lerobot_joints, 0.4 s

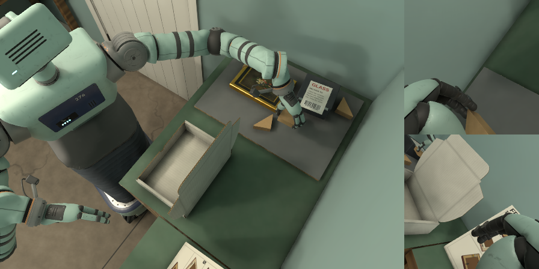R joints 51 41 0 138 103 -115 59, 443 -124 176, 24 24 -94, 66 67 34, 81, tips 13 -10 103, 18 89 104, 3 90 105. L joints 34 73 7 91 92 -96 42, 553 503 100, 1 1 -100, -100 -10 -1, 53, tips 12 -5 105, 18 -71 106, 3 -71 106. Torso joints 177. Base. Camera 752 43 925, -37 24 -90, 63 77 -5
{"right_j1.pos": 51.3, "right_j2.pos": 41.2, "right_j3.pos": -0.4, "right_j4.pos": 137.7, "right_j5.pos": 102.6, "right_j6.pos": -114.8, "right_j7.pos": 58.8, "right_grip.pos": 100, "right_thumb_x.pos": 12.7, "right_thumb_y.pos": -10.4, "right_thumb_z.pos": 103.3, "right_index_x.pos": 17.8, "right_index_y.pos": 89.0, "right_index_z.pos": 104.3, "right_middle_x.pos": 3.4, "right_middle_y.pos": 89.7, "right_middle_z.pos": 105.3, "left_j1.pos": 33.7, "left_j2.pos": 72.6, "left_j3.pos": 6.6, "left_j4.pos": 90.8, "left_j5.pos": 92.3, "left_j6.pos": -96.0, "left_j7.pos": 41.8, "left_grip.pos": 66, "left_thumb_x.pos": 12.3, "left_thumb_y.pos": -5.4, "left_thumb_z.pos": 105.1, "left_index_x.pos": 18.0, "left_index_y.pos": -71.2, "left_index_z.pos": 105.6, "left_middle_x.pos": 3.1, "left_middle_y.pos": -71.1, "left_middle_z.pos": 105.7, "t1.pos": 176.9, "forward.pos": 0.0, "left.pos": 0.0, "turn_left.pos": 0.0}

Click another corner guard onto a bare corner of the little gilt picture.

{"right_j1.pos": 51.6, "right_j2.pos": 41.3, "right_j3.pos": -0.4, "right_j4.pos": 137.6, "right_j5.pos": 102.7, "right_j6.pos": -114.9, "right_j7.pos": 58.9, "right_grip.pos": 100, "right_thumb_x.pos": 12.6, "right_thumb_y.pos": -10.3, "right_thumb_z.pos": 103.3, "right_index_x.pos": 17.8, "right_index_y.pos": 89.0, "right_index_z.pos": 104.3, "right_middle_x.pos": 3.4, "right_middle_y.pos": 89.6, "right_middle_z.pos": 105.3, "left_j1.pos": 2.5, "left_j2.pos": 72.3, "left_j3.pos": 35.0, "left_j4.pos": 111.5, "left_j5.pos": 101.1, "left_j6.pos": -100.0, "left_j7.pos": 46.2, "left_grip.pos": 65, "left_thumb_x.pos": 12.2, "left_thumb_y.pos": -6.0, "left_thumb_z.pos": 105.1, "left_index_x.pos": 18.0, "left_index_y.pos": -71.5, "left_index_z.pos": 105.6, "left_middle_x.pos": 3.1, "left_middle_y.pos": -71.4, "left_middle_z.pos": 105.6, "t1.pos": 176.0, "forward.pos": 0.0, "left.pos": -0.1, "turn_left.pos": 0.0}
